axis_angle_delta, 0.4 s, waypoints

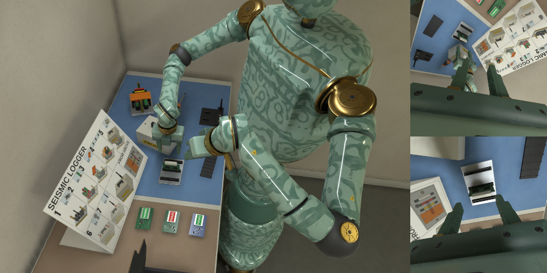R 399 -117 139, 0 0 -100, -87 48 0, 61. L 395 122 392, 23 -48 -85, 97 0 26, 34. Base. Camera 596 579 1040, -29 -59 -75, -92 40 5

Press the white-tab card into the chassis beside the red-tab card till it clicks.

right position: 0.0 1.0 -2.7; rotation: 0.98 -0.18 0.10 0.2
left position: 0.0 -0.1 0.0
base: 0.0 0.0 0.0
